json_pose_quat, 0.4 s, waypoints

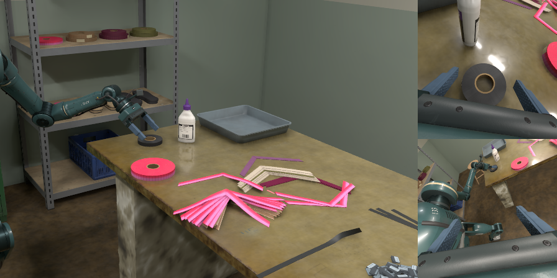R 375 -62 408, -20 81 -55, 96 5 -28, 110. L 322 707 42, 62 43 -66, 58 -81 1, 110. Camera 1896 -177 705, -75 56 -36, 59 81 3
{"right": {"position": [0.375, -0.062, 0.408], "rotation": [0.417, -0.652, -0.592, -0.224], "gripper": 0.110}, "left": {"position": [0.322, 0.707, 0.042], "rotation": [0.120, -0.866, -0.282, -0.395], "gripper": 0.110}}

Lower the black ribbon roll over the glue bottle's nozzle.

{"left": {"position": [0.323, 0.709, 0.019], "rotation": [0.121, -0.866, -0.282, -0.395]}}
